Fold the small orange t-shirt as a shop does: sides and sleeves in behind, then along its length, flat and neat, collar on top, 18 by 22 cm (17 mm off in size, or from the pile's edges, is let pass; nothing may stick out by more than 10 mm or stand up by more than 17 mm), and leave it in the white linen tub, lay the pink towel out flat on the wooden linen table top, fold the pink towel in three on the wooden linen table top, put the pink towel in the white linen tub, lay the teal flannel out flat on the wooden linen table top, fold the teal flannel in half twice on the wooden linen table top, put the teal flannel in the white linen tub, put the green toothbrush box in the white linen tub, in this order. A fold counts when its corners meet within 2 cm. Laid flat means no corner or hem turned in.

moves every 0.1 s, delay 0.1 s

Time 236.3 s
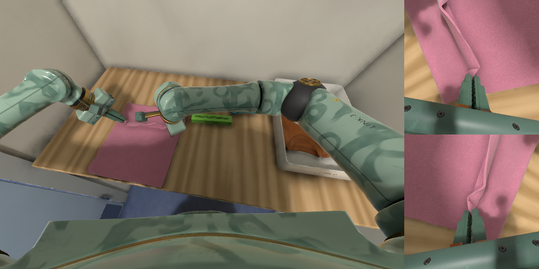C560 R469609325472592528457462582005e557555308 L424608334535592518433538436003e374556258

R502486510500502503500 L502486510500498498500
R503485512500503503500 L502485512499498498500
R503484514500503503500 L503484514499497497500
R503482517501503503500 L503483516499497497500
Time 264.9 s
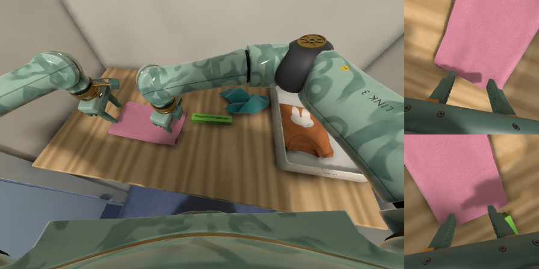C560 R473605324497598519533483593058e546536310 L420604335509598516496517401058e375547266

R489503480499493499496 L503502479498508500496
R490502482499494500500 L502502481498507500500
R491501485499495500500 L502502483499506501500
R495501491 L501501489
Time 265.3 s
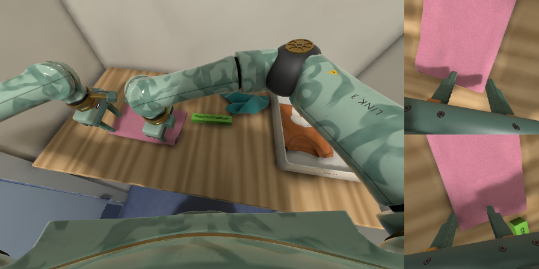C560 R468606315496599516522485596054e541537309 L421605326510599514484515403054e372546261

R498500496500499500500
hold
hold
hold
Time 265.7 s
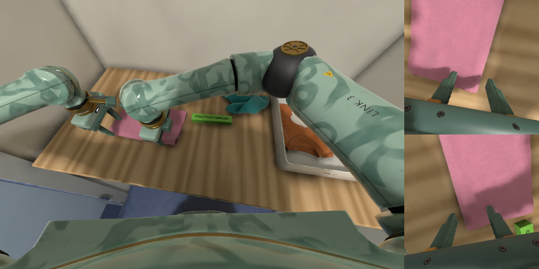C560 R467606313496599516519485597054e540537308 L421606323509599513481515403054e371545259

hold
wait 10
R500502500 L501502499
R500504500 L501504499
R501506500 L500506500
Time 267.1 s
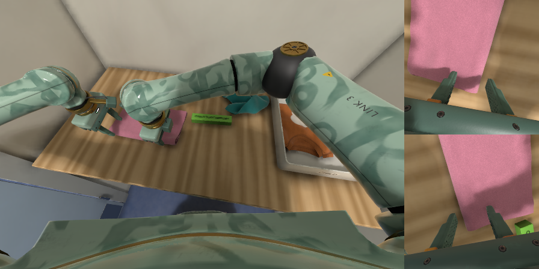C560 R467607313496599516520485597054e540537308 L421606323509599513481515403054e371546260

R501508500499500500500 L500508500
R500510500 L500510499499500500500
R500510500 L500510499
R500510500 L500510500
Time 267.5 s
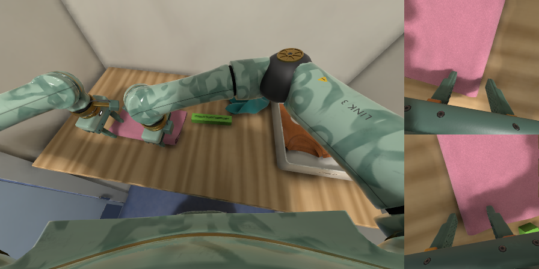C560 R467611313496599515520486597054e540540308 L421610323509599512481514403054e372547260

R501509500 L500509500
R501507500500500501500 L500507500
R500505500 L500504500
L500502499
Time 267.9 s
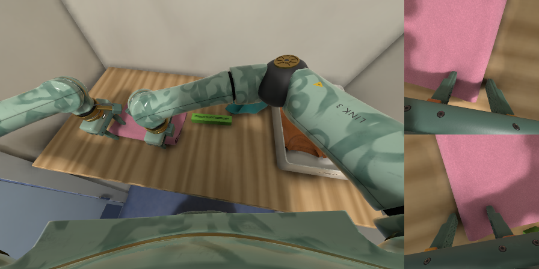C560 R467614313496599515520487597054e540543308 L421614323509599512481514403054e372549260

hold
hold
R501501501501500499494 L501501501501500500494
R501501503502500499488 L501501503502500499488
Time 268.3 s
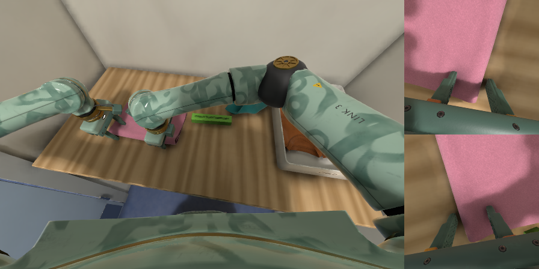C560 R467615313496599515520486597053e540543307 L421614323509599513481514403054e372549260

R501501503502500500500 L501501503503500499500
R501501503502500500493 L501501503503500500493
R501501504502500499500 L501501503503500500500
R501501504503500499494 L500501503503500499494
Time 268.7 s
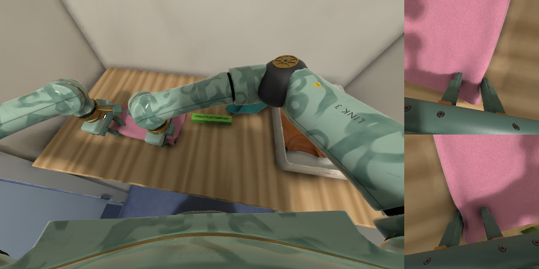C560 R467615315496598518519483597035e540543308 L422614325510598517481519404035e372549259

R501501504504500499500 L500500503503500499500
R501501503504500499495 L500501503504500499495
R502501504504500499500 L501501504505500499500
R502501503504500499500 L500501503504500499500
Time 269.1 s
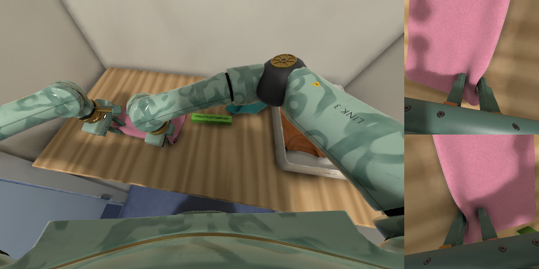C560 R467615316498597524519477595025e539542307 L422614326512597523481525405025e371549258

R501501502 L500501502503500500500
hold
L500501501500500500500
hold
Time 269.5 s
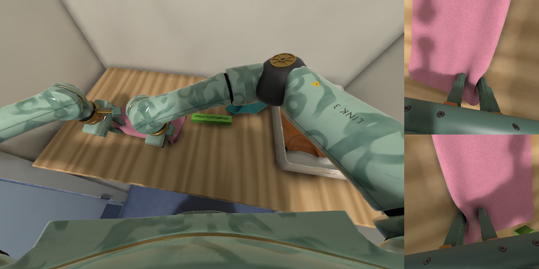C560 R467615317498596527519474595025e538542307 L422614327512596526481528406025e371549257

R501501501501500500500
hold
hold
R501501502503500499494 L500501502503500499494
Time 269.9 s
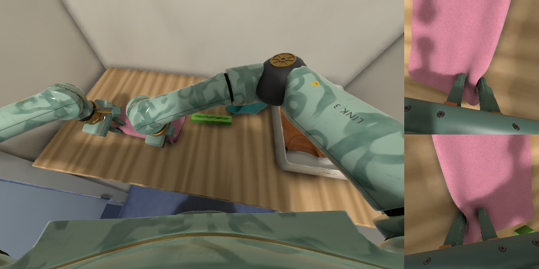C560 R467615317498596527519474595025e538541307 L422614327512596526481528406025e371549257

R501500504507500498490 L500501503506500499490
R502501505509500498500 L500501503508500499500
R501501503509500498494 L500501503509500498494
R501501503508500498500 L500501503508500498500
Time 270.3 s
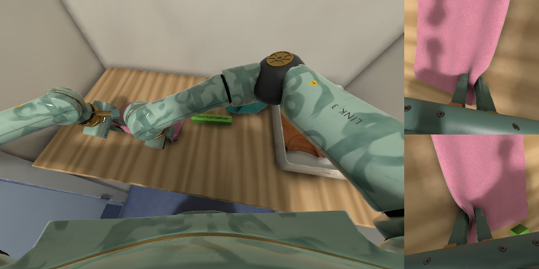C560 R468615318500593536518464592011e537540307 L422614328514593534481536409012e370549255

R501501502506500498500 L500500502505499499500
L500501502
L499501501501500500500
hold
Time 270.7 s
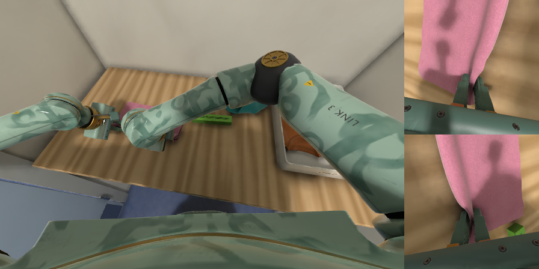C560 R468614318501590543518458589011e534540306 L423614328515590540482542411012e369549252

R501501501500500500495 L499501501500500500494
R501501501500500500495 L499501501500500500494
R501501501500500500495
hold
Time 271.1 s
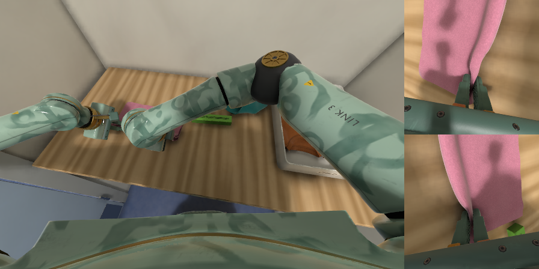C560 R468614318501590543518458589007e534540306 L423614329516590540482543411009e369549252

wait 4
R502497505 L500498504
R503494509501501499500 L501494507
R503492510 L501491509501500500500
R502490509501501500500 L501490508502500500500
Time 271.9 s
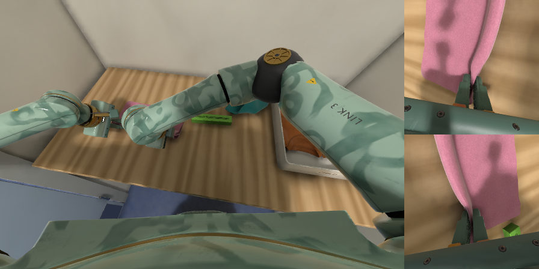C560 R468613320502590544518457588007e535539306 L423612330516590540482543411009e369549252

R502489510502501500500 L502489508502500500500
R503488511 L503488510502501500500
R503486511502500500500 L503486512502501500500
R504484512502500500500 L503484512502501500500
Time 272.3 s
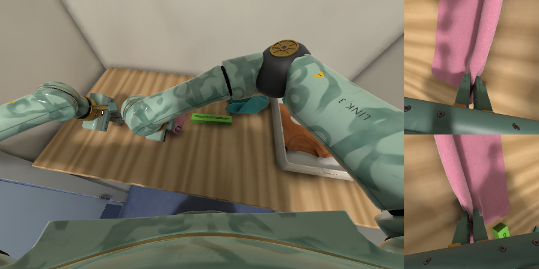C560 R469608325502589545519455587007e536536307 L424607334516589543481545413008e370548254

R504482513503501500500 L504482513502501500500
R504481513503501500500 L505481515503501499500
R505479513503501500500 L505479517503501499500
R506477513503501500500 L506477517503501499500
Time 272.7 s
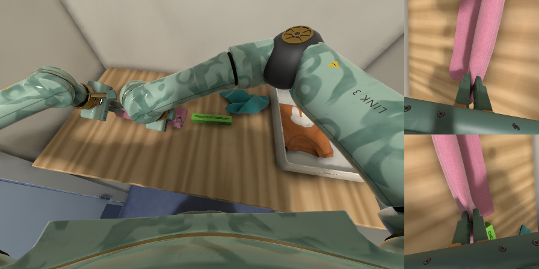C560 R471600331502587548519452586007e539532308 L425600340518587545481548415008e371548258

R507474513503503500500 L509474519503503500500
R509471512503506500500 L512472520502506500500e507493519
R513468511503507500500 L516469521502507499500
R517467510502507499500 L520467521502507499500
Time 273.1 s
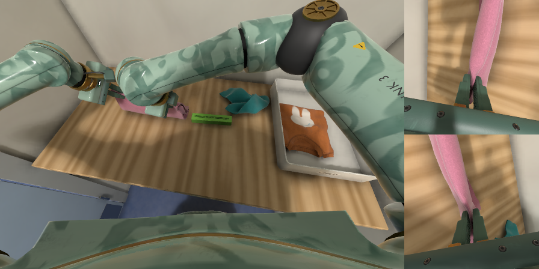C560 R474589336505586552524449582007e541524309 L429588349521586547476551417008e374546264

R519467508502508499500 L523466521502507499500
R519469507502508500500 L524468520503508500500
R517473506502507500500 L523473519502508500500
R516477505502507500500 L522477517502507500500
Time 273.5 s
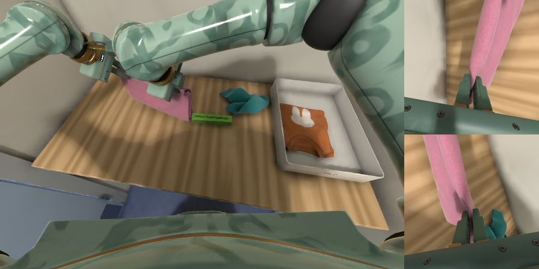C560 R482575340511584553533447578007e546514309 L439574358527584547467554422008e380543275

R515480504501508500500 L520480516501507500500
R514482504501508500500 L519482515501507500500
R513484504501507500500 L518484513501507500500
R512486503501506501500 L517486511501507500500
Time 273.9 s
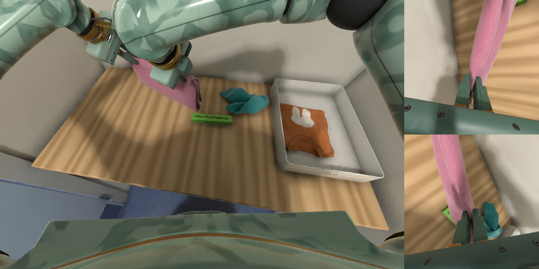C560 R488567342517583553541445573007e550507308 L448566365532584544459554427008e387540284

R511488502500506501500 L516487510501506500500
R510489501500506500500 L515489510501505500500
R509492501500506500500 L514491509501505500500
R508493501501505501500 L513492507500505500500
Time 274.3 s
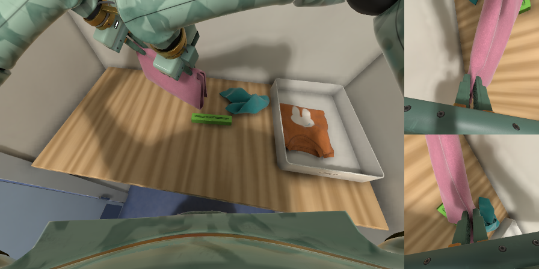C560 R493562343520583552547446569007e552503306 L454561370536584542453555431008e394538290

R507494500501504501500 L511494506500504501500
R507494500500504500500 L510495505501504501500
R506495500500504500500 L509496504501503500500
R505497500500503500500 L508496504501503500500
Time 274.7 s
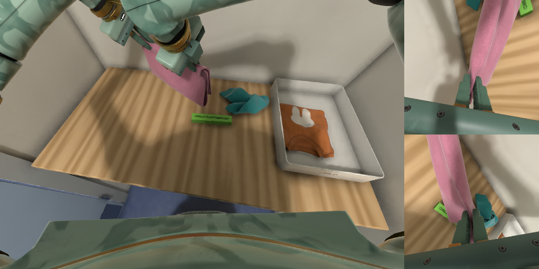C560 R496560344523583551552446566007e554500306 L459559372538584539448554434008e399537294

R505498499500503500500 L508497503500503500500
R504498499501503500500 L508498503500502500500
R502498499
L501499500501501500500
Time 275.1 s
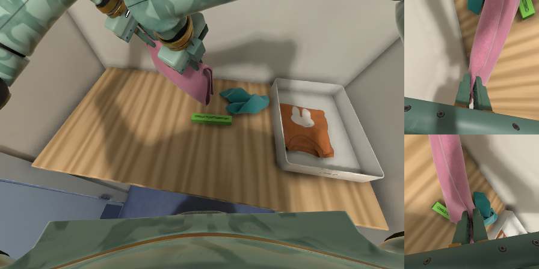C560 R497559344525583550554445564007e554499305 L462558374539584538446554436008e402536296

hold
L500499499
hold
hold
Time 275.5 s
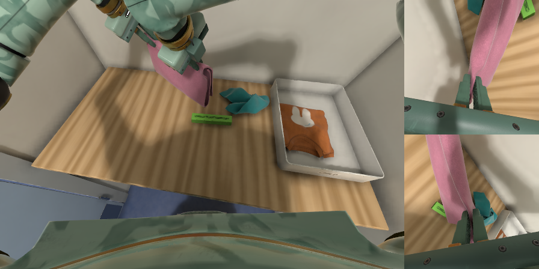C560 R498559344525583550554445564007e554499305 L462558374540584538446555437008e402536296

hold
hold
hold
hold
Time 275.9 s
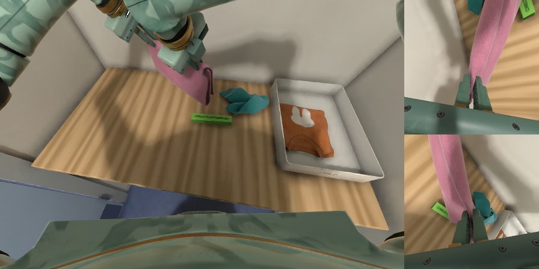C560 R497559344525583550554445564007e554499305 L462558374540584538446555437008e402536296

hold
hold
hold
hold
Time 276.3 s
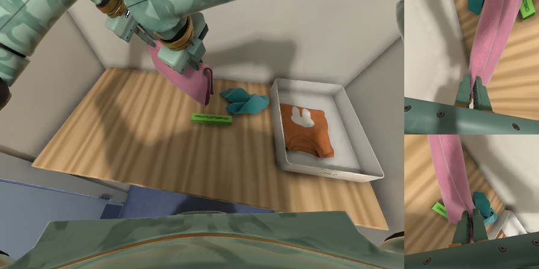C560 R497559344525583550554445564007e554499305 L462558374540584538446555436008e402536296

hold
hold
hold
hold
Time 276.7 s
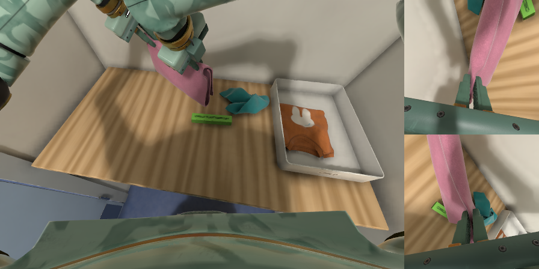C560 R497559344525583550554445564007e554499305 L462558374540584538446555436008e402536296

hold
B500500496
B500501488
B500503478
B499504467
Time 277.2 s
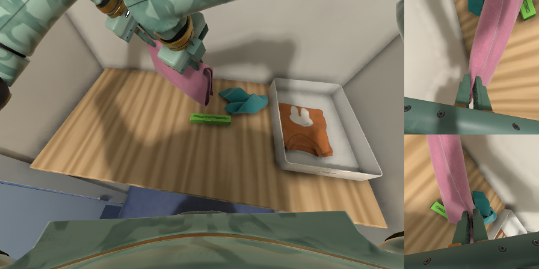C560 R498559344525583550554445564007e555499305 L462558374540583538446555437008e403536296

B499504458
B500505449
B500506441
B499507434
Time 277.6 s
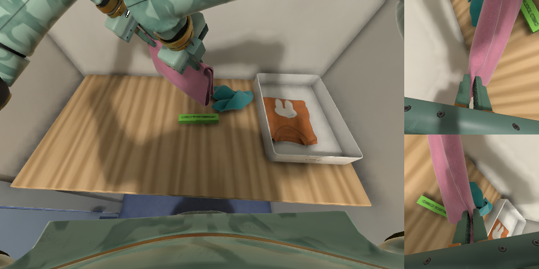C560 R497559344525583550554445564007e554499305 L462558374540583538446555437008e402536297

B499508429
B499508424
B500508421
B500509420
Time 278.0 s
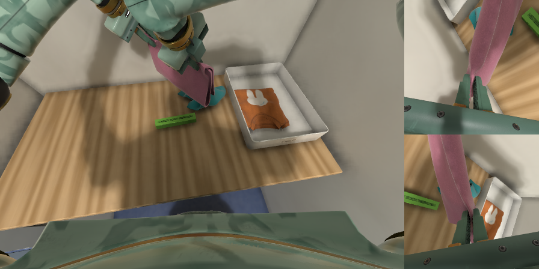C560 R498559344525583550554445564007e555499305 L462558374540584538446555437008e403536297

B499509419
B499508420
B499508423
B500508427
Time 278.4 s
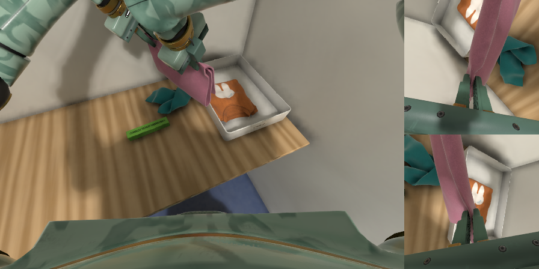C560 R498559344525583550554445564007e555499305 L462558374540584538446555436008e403536297

B500507432
B499506439
R501499499 B499506446
B500505454
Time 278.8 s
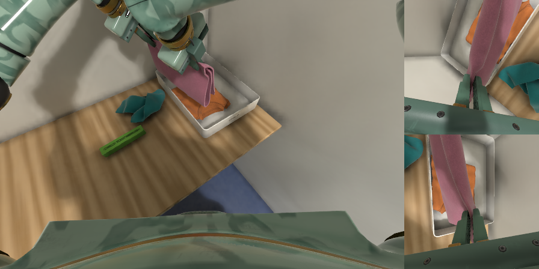C560 R498559344525583550554445564007e554499305 L462558374540584538446555436008e403536296

L499499500500500500500 B500504463
L500500500 B500503473
B500502484
hold
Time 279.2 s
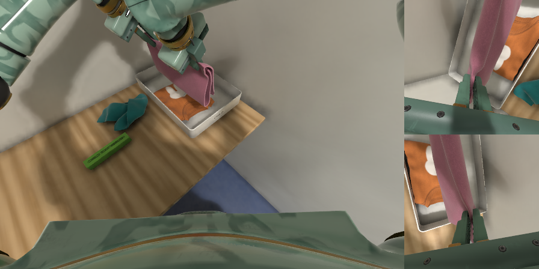C560 R498559344525583550554445564007e554499305 L462558374539584538446555436008e403536296

hold
hold
hold
hold
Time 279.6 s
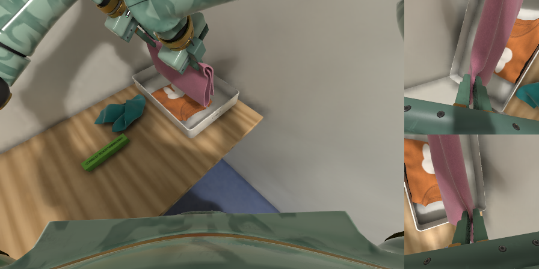C560 R498559344525583550554445564007e555499305 L462558374539584538446555436008e403536297

hold
hold
hold
hold
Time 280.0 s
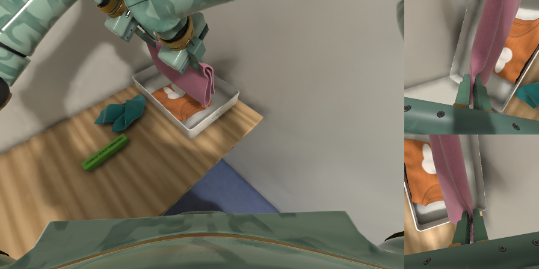C560 R498559344525583550554445564007e555499305 L462558374539584538446555436008e403536297

hold
hold
hold
hold
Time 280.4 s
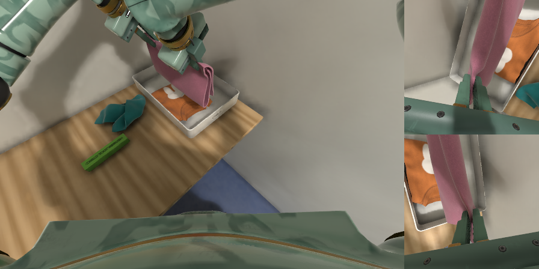C560 R498559344525583550554445564007e555499305 L462558374539584538446555436008e403536297

hold
hold
hold
hold
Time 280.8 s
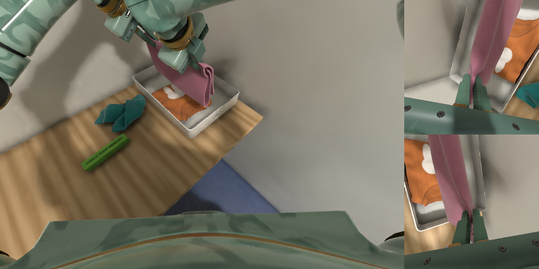C560 R498559344525583550554445564007e555499305 L462558374539584538446555436008e403536297

hold
hold
hold
hold
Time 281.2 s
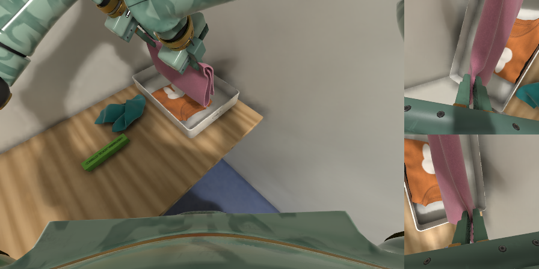C560 R498559344525583550554445564007e555499305 L462558374539584538446555436008e403536297

hold
hold
hold
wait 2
R503500503 L504500504
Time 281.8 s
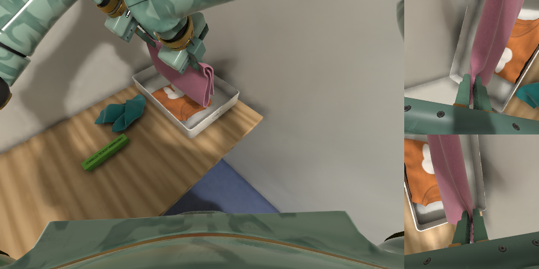C560 R498559344525583550554445564007e555499305 L462558374539584538446555436008e403536297

R506500507501501499500 L507500509501501500500
R508500509 L509500511501502499500
R507500509501502500500 L510500512
R508501510501502500500 L510501512501501499500
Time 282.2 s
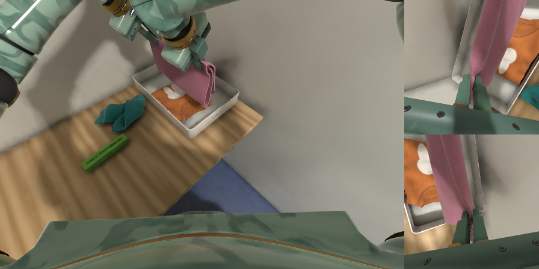C560 R500559346526582551554444563007e556499305 L465558377541583538445555437008e406536298

R509502511501502499500 L511501513502502499500
R509503512501502499500 L512502514502502499500
R509504512502502499500 L512504515502502499500
R510506512502503499500 L512505516502502499500
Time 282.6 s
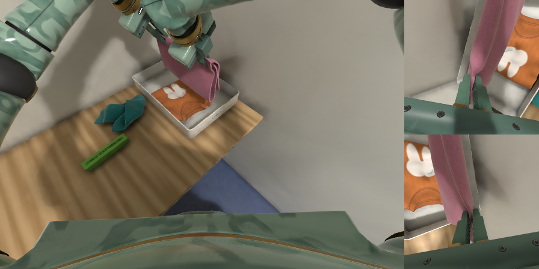C560 R503560351528581551555443561007e557501306 L469559383543582538444557439008e413536302

R510507512502503499500 L512507515502502499500
R509508511502503498500 L511508514503502498500
R508509510502503498500 L510509512503503498500
R507512508502503499500 L507511510
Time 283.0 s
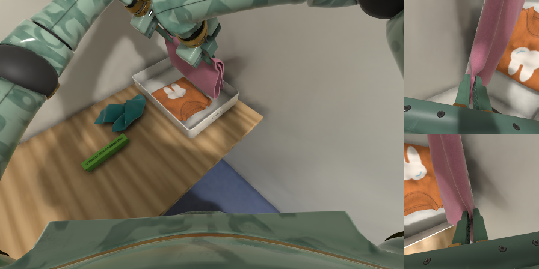C560 R507563357532580552556440557007e558504307 L475563390546580538444559443008e422537304

R506514506 L506514507502501499500
R504518505501501500500 L504518505
R502521504 L502521504
R501521502 L501521502
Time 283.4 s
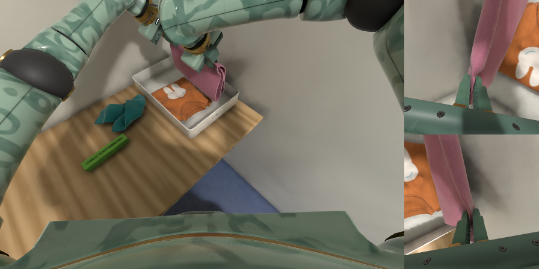C560 R510570360534579552557439555007e558509309 L477569394548579539443562445008e427539305

R500520500500500501500 L500519500500500501500
R498517497499500501500 L498517497499500502500
R496515495499500502500 L496516495499501502500
R493514493499500502500 L493514494499501502500
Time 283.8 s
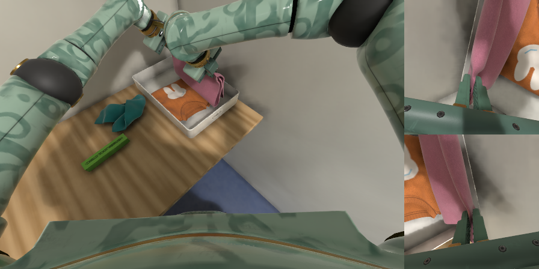C560 R509579361534579551558440555007e557514310 L477578394547580538443560444008e429543305

R492513492498500502500 L492513492498500502500
R492511491 L491512491
R492510491499500501500 L491510491499500501500
R491509491499500501500 L492508491499500501500
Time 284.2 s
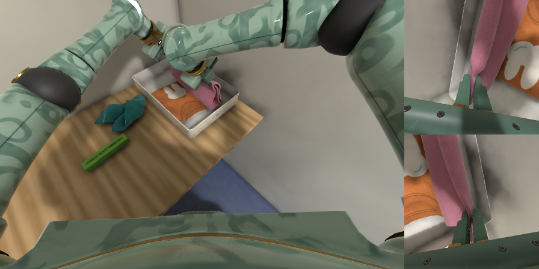C560 R506585357531581549559443557007e555517311 L474584391545582536441558443008e425547303

R491507491499500502500 L492507491499500501500
R492506492 L492506491499501501500
R493505492499501501500 L492505492499501501500
R493505492 L493504493499500501500
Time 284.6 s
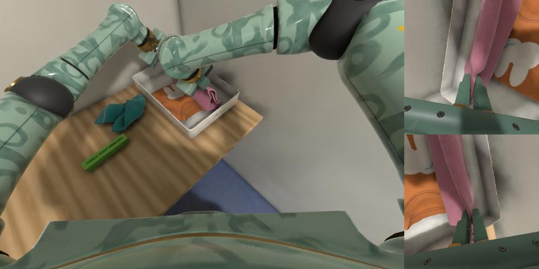C560 R503588354530582548560444558007e553519311 L470588388544583535440556442008e420550301

R493504493499500501500 L493504493
R496502496 L496502495
R499500498
hold
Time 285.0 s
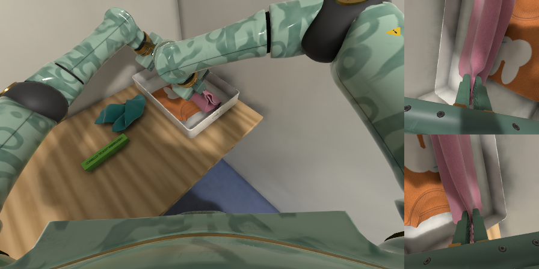C560 R500590351529583547560446558007e551520310 L468590385543583534440555442008e417551300

hold
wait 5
R498501497 L498502497e495498499
R496504495 L496504495
R493506493501500500500 L493506493
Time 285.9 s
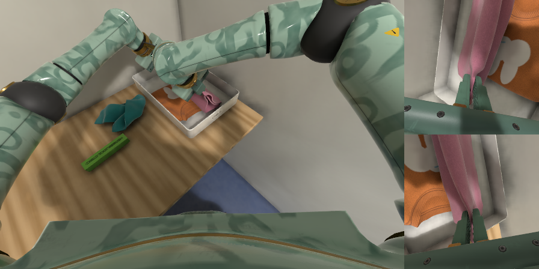C560 R499591351529583547560446558007e550520310 L467590385543584534440555442008e416551300

R492507492 L492508492
R491509491501500499500 L492509492501500499500
R491510491 L491510491
R490511490 L490511490
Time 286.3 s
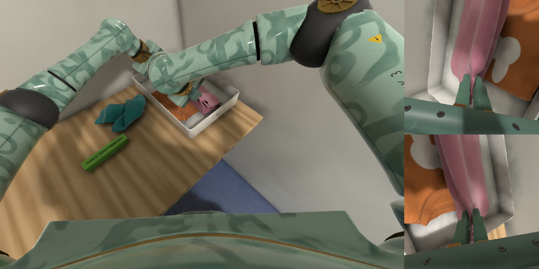C560 R496595348530582548560444558007e547522310 L464594382544583535440556442008e411553297

R491512491 L490511490
R492511491 L492511491500501501500
R492509492499500501500 L493510492499501501500
R494508493 L494508494
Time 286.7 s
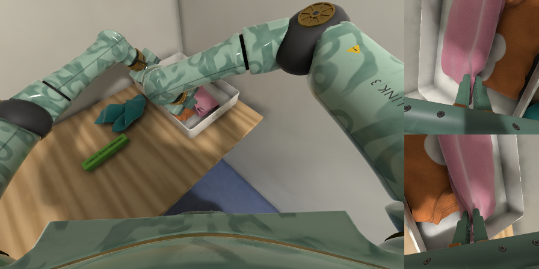C560 R492600344530582548560444558007e542525309 L460599378543583535440555443008e406557293

R496507495 L495506495
R497505496 L497505496
R497503497 L498504497
hold
